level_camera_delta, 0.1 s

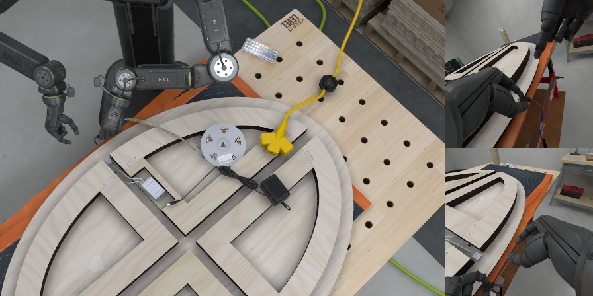R -354 1539 667, 56 79 -26, -59 15 -79, 12, tips 12 22 105, 13 56 105, 5 37 62, -9 34 56, -18 33 50. L -277 1596 703, -37 91 -20, 4 23 97, 4, tips 13 -28 104, 14 -51 105, 5 -38 53, -9 -35 47, -18 -35 43. Camera 1643, 6 92 38, 100 -6 0

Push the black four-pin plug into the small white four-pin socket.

R511498505500500500499t500501500i500500500m500500500r500500500l500500500 L503492496513513514496t502484494i502516494m500500500r500500500l500501501
